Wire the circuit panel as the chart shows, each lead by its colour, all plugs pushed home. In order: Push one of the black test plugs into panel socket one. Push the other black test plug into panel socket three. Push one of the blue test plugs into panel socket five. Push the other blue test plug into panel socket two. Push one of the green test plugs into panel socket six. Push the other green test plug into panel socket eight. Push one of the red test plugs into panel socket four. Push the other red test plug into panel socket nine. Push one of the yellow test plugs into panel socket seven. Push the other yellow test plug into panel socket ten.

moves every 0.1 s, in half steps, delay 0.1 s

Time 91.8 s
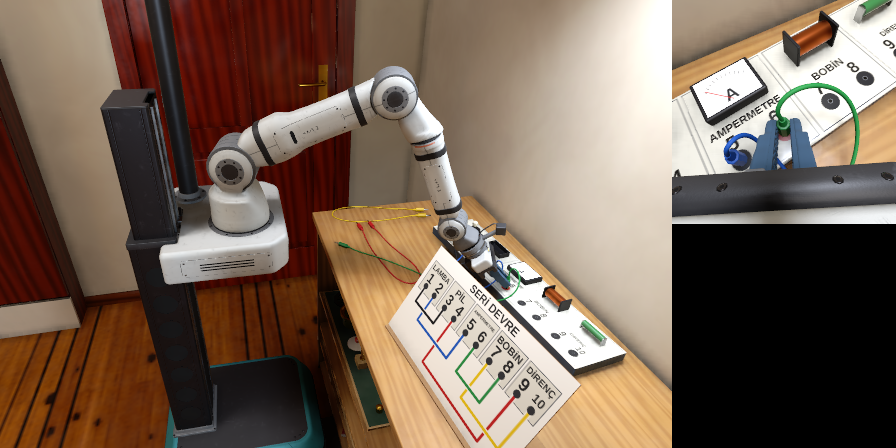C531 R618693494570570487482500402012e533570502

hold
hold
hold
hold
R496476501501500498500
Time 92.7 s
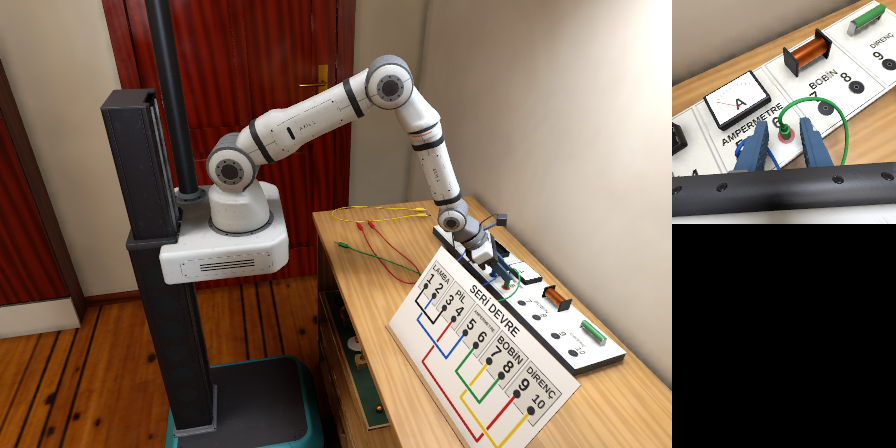C531 R618683494570570488481502402032e529562502

R435448533518504523500
R408470544520502530500
R398488549521502534500
R395498550520504536500
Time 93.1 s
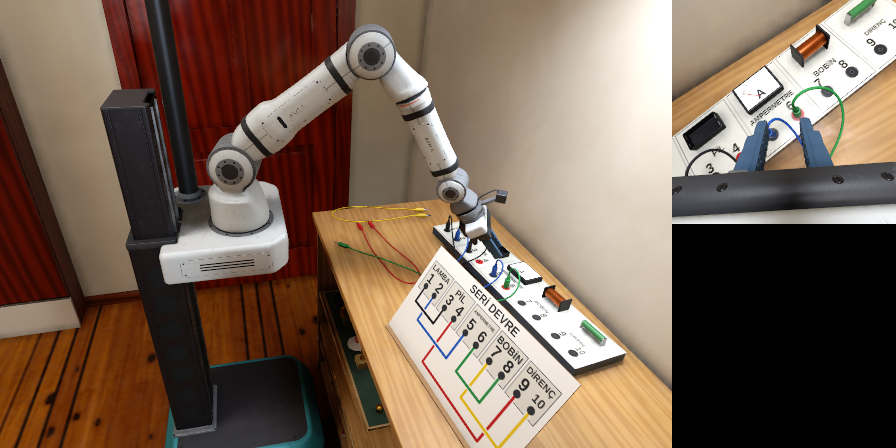C531 R607671500559580495476511404032e518547504

R392502553520504536500
R392502555519502538500
R394502556519502538500
R396502557519502538500
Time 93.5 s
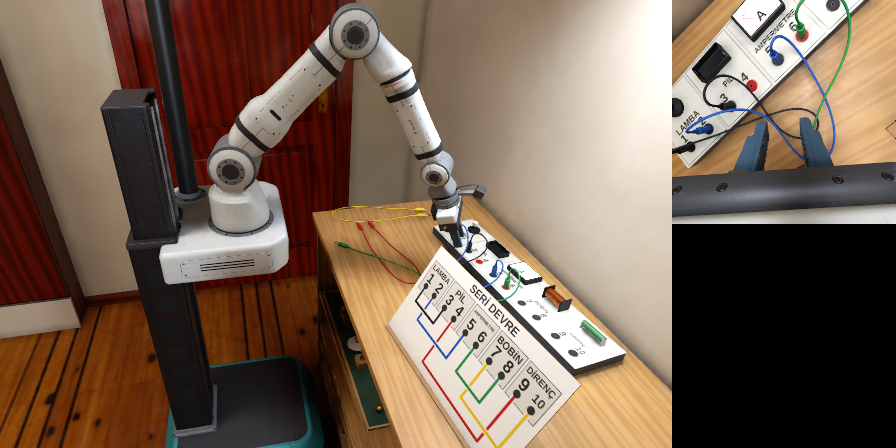C531 R584670511536593506470518406032e510539506

R395502559519502540500
R392502560518500542500
R394502560520500542500
R394502560519500544500
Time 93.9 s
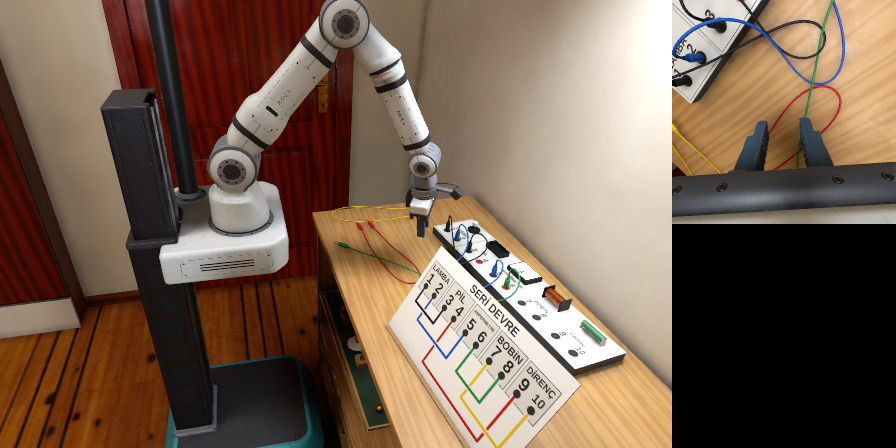C531 R561670523509598518463520409032e505535509

R395502559517500545500
R392504560516500547500
R395506559516498549500
R400520556513498550500
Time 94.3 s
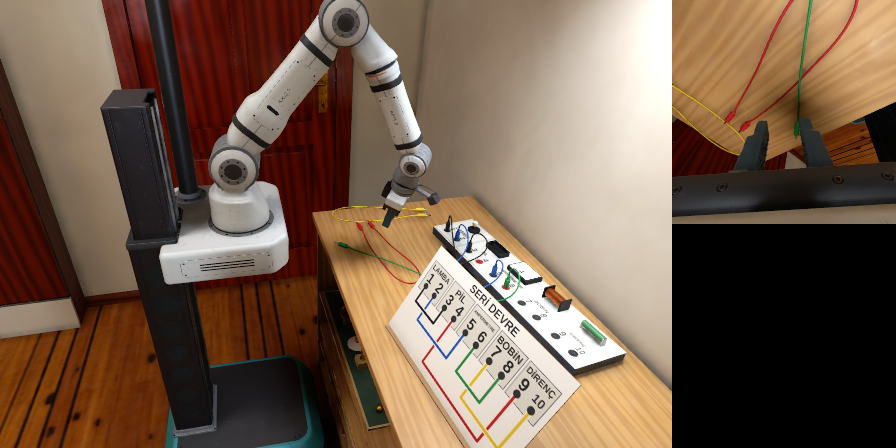C531 R538670535477593530456518412032e505535512

R411538549512498554500
R433562537510502554500
R459580523507504549500
R478572510504502533500
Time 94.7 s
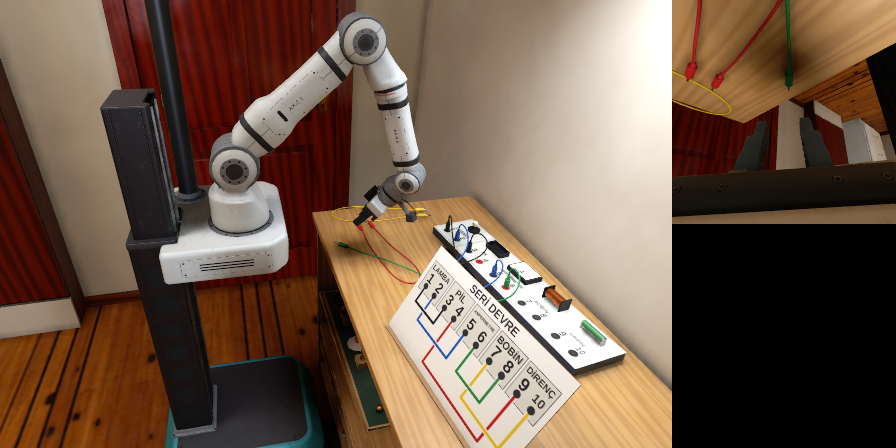C531 R519678546445575537451507413032e518548518

R491550503501502515500
R496524501
R498508499499500502500
R500502500
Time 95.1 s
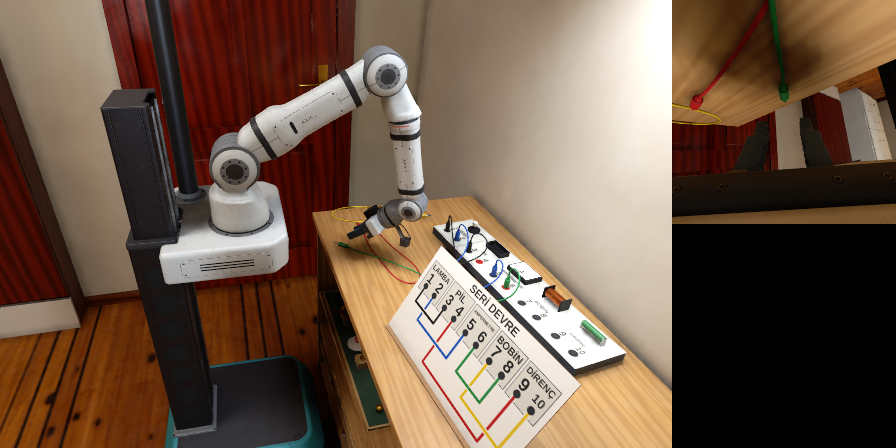C531 R516690547434564539449500414032e528563519

hold
R497502501
R492512504501502498500
R486526506
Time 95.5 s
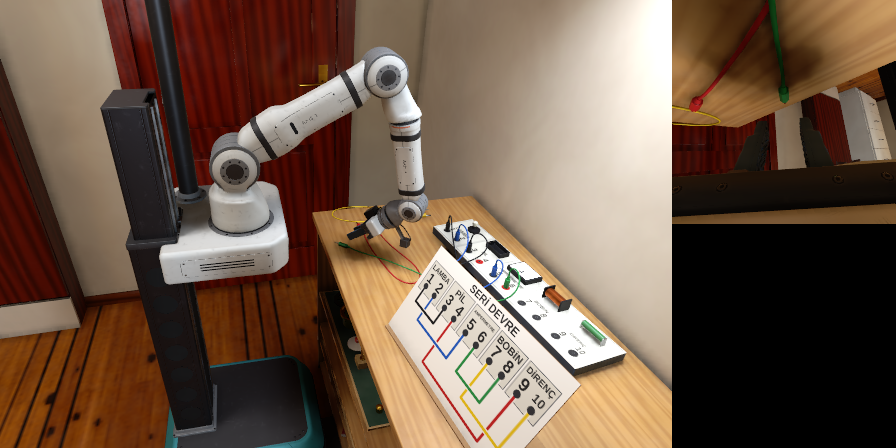C531 R516690547434564538450499414032e528563519

R480534508501504498500
R477536512
R480534510500500500500
R485528508499498502500
